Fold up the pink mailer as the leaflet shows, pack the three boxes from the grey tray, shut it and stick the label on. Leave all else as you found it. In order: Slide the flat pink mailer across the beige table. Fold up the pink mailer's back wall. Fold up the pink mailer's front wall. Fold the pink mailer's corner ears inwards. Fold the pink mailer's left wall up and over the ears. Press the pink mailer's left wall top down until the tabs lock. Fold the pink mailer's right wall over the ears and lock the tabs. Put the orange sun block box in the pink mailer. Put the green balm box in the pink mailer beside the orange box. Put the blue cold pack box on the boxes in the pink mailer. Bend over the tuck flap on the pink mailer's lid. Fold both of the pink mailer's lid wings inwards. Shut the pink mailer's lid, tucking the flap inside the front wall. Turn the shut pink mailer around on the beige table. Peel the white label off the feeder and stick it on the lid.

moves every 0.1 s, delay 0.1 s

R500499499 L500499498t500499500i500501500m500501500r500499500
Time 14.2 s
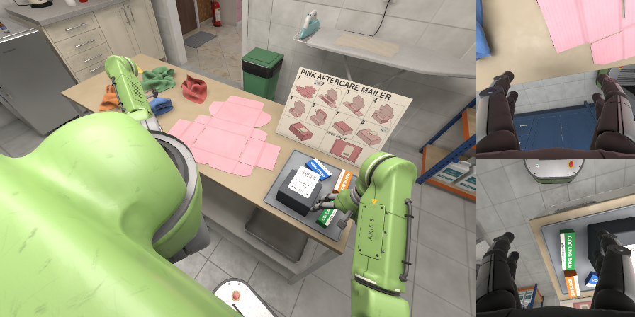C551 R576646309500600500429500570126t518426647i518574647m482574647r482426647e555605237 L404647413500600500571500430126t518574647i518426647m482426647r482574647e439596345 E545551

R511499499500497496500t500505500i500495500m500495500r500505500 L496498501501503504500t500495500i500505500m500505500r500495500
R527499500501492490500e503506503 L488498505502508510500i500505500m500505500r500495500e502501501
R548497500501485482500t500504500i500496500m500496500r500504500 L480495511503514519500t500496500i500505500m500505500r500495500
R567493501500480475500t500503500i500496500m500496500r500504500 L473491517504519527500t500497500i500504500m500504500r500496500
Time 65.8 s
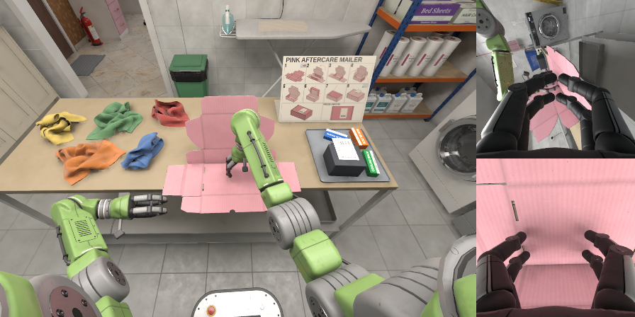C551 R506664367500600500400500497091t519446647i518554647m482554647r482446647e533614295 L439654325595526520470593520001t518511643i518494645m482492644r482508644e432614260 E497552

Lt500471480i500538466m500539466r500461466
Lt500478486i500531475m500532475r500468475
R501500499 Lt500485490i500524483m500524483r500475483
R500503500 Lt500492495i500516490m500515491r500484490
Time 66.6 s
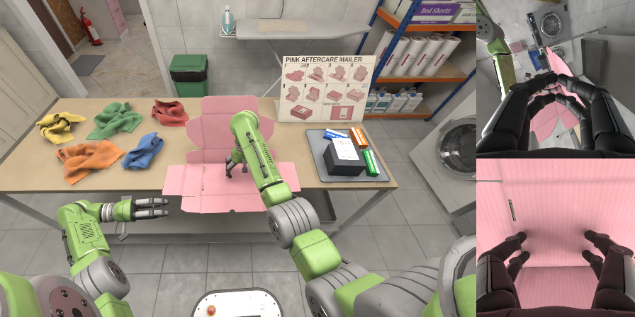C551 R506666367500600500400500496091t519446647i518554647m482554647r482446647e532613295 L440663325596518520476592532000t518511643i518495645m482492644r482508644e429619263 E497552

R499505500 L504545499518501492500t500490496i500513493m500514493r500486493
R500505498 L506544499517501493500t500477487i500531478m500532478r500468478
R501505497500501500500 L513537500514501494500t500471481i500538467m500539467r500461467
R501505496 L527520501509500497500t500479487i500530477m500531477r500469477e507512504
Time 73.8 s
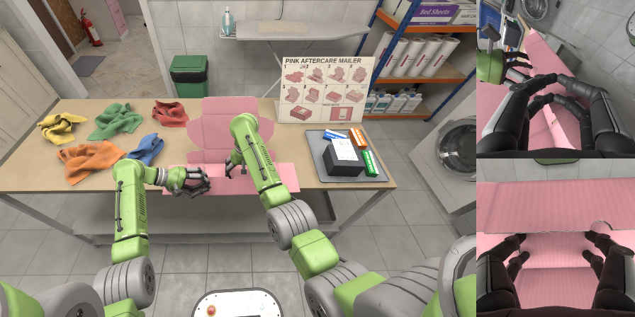C551 R505667368500600501400500498092t519446647i518554646m482554646r482446646e532616296 L471658348581556517457577452000t518510643i518495645m482491645r482504642e444620264 E497552

Lt500492496i500512494m500513493r500493496
Lt500478488i500530479m500530479r500477483
Lt500470480i500539465m500540464r500466469
Rt499500500 Lt500476484i500534472m500535472r500471476
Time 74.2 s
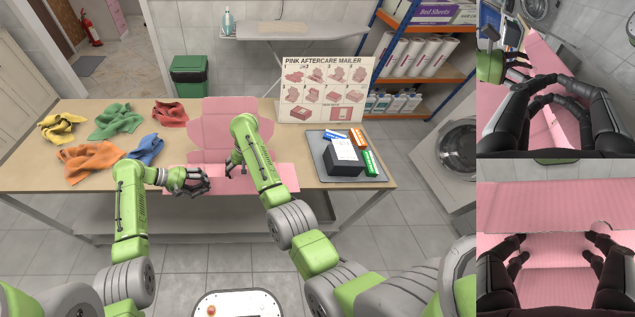C551 R505667368500600501400500498092t519446647i518554646m482554646r482446646e532616296 L472658348581556517457576452000t518507642i518497643m482493643r482502640e444620264 E497552

Ri500497501 Lt500483489i500526481m500527481r500479486
Lt500489494i500518489m500520489r500486493
Lt500496498i500509495m500511495r500494498
Lt500503501i500500501m500502500r500503503
Lt500505502i500496502m500498502r500506504
hold
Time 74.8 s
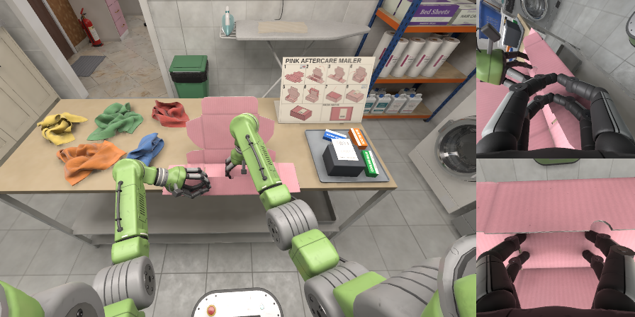C551 R505668368500600501400500498092t518446647i518554646m482554646r482446646e532616296 L471658348581556517457576452000t518510643i518495645m482491645r482504641e444620264 E497552

Rr500507502 Lt500501500i500499500m500503499r500503502
Ri500497502 Lt500485492i500521487m500522487r500485491
Lt500472483i500537471m500536471r500471476
Rt501500500 Lt500472481i500537467m500538466r500467471
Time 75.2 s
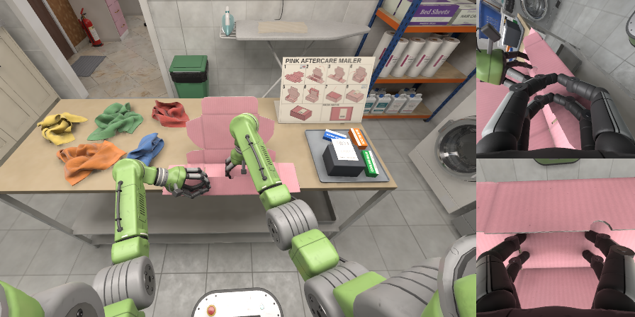C551 R505667368500600501400500498092t518446647i518554647m482554646r482445647e532616296 L472658348581556517457576452000t518507642i518497643m482493643r482503640e444620264 E497552

Lt500479487i500530477m500531476r500475481
Ri500497501r500508501 Lt500486492i500522485m500523485r500482489
Lt500493496i500514492m500515492r500490496
Lt500500499i500505498m500507498r500498501
Lt500505503i500496503m500498503r500506505
Lt500504502m500499502
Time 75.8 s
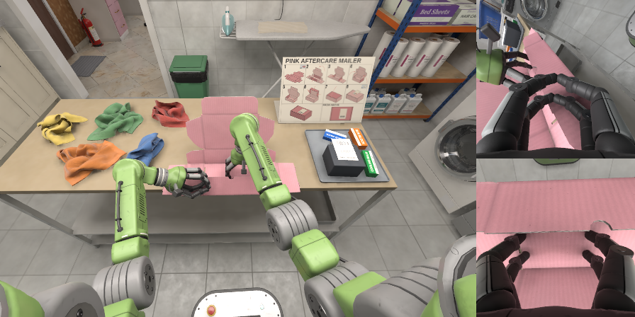C551 R505667368499600501400499498092t519446647i518554647m482554646r482446647e532616296 L471658348581556517457576452000t518509642i518496644m482492644r482504641e444620264 E497552

L501501500501500499500r500505503
L500500493506503497500t500488494i500517490m500518489r500488493
L498499486511506495500t500474485i500535474m500534474r500473479
Ri500496501 L497500481514508493500t500471480i500539465m500539464r500466469
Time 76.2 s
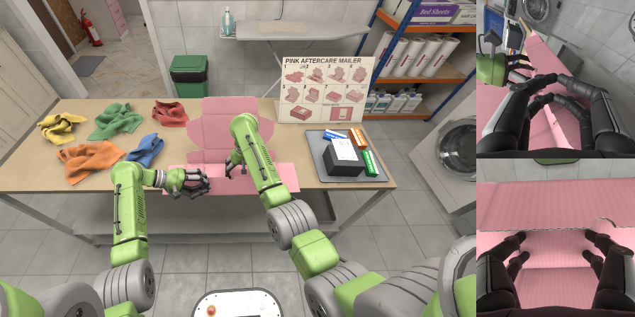C551 R505667368499600501400499498092t519446647i518554647m482554646r482446646e532616296 L471658345584551518458582460000t518507642i518497643m482493643r482503640e444621261 E497552

L494500479515508492500t500478486i500532475m500532475r500473479
L487503474513506491500t500485491i500524483m500525484r500481488
L479505472508503490500t500492495i500516490m500517491r500488494
L469502482497499493500t500499499i500507497m500508497r500496500
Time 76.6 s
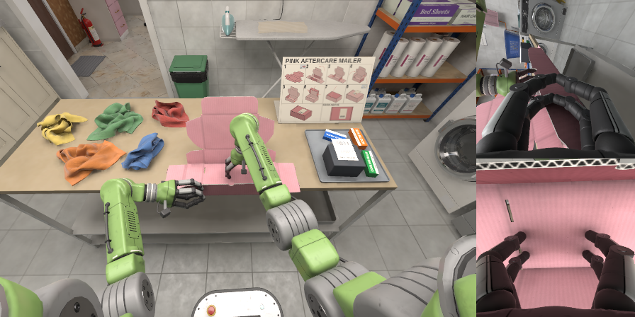C551 R505667368500600501400500498092t519446647i518554647m482554646r482446646e532616296 L466658335591537520467592479000t518506642i518497643m482494643r482503640e444623255 E497552

R501510496 L462498495488496497500t500505502i500497502m500499502r500505504
R502497497 L460497502483495499500i500496502m500498502r500505504
R503480498 L463497504482495499500
R506459498i500498500r500503501 L470497506482495500500t500488495i500517490m500518490r500483491
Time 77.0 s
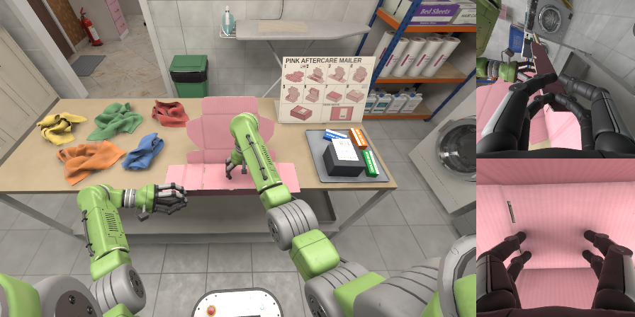C551 R506666366500600500400500498090t519446647i518552647m482554646r482451647e532616295 L452658333591538518472588461001t518511643i518494645m482492645r482508644e440620259 E497552

R512449495499501501500i500502499r500496499 L477497507482494500500t500475486i500534475m500535475r500466476
R521456493496505503500i500503499r500494499 L483498508482494500500t500471480i500538466m500540466r500461467
R529468494493509506500 L487499510482494500500t500478486i500531475m500533475r500469476
R534481497491513507500 L489499512482494500500t500485490i500524483m500525483r500477484
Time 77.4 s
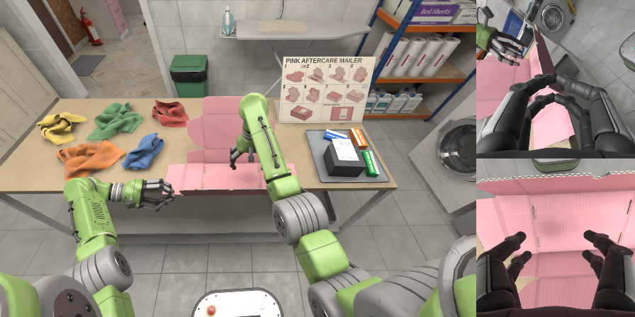C551 R514646365495600496400495504091t519446647i518553647m482554646r482448647e537604296 L441657337590541515478572434000t518506642i518497643m482495643r482504641e431613269 E497552

R535491498490515508500r500498500 L490500513482494500500t500492495i500516491m500517490r500485491
R534495497490515509500 L491501513483494500500t500498499i500506497m500508496r500495497e490498516
R534495497491514509500 L492501513483494501500t500504502i500497502m500498501r500503502e491502516
R533494496491514508500 L494501514483494501500t500504502i500496503m500497502r500504502e492502517
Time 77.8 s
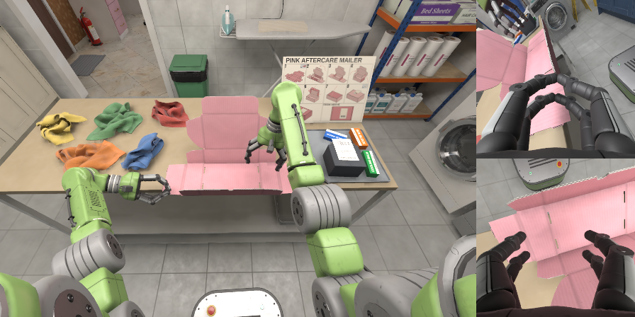C551 R526643363482598486404486524092t519446647i518554647m482554646r482446647e543598296 L437657342589544512484555418000t518508642i518496643m482494643r482506642e427611273 E497552

R533494496491515508500 L497501515483494500500i500497502m500498501e492501518
R531497497491515508500 L500503516483493500500t500495498i500508496m500509496r500492497e493501519
R528500498491514509500e520493509 L502504518483493500500t500480490i500527482m500528483r500473484e494498520
R523502498491514509500 L505505520483494500500t500470481i500539467m500539468r500461469
